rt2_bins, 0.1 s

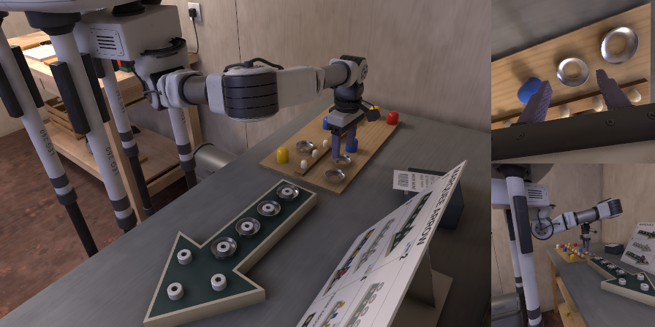R 656 196 63, 0 0 -100, -29 -96 0, 64. Base. Camera 831 -654 597, -42 72 -56, 89 46 -7

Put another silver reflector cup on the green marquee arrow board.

0 128 128 124 128 128 128 106 128 128 128
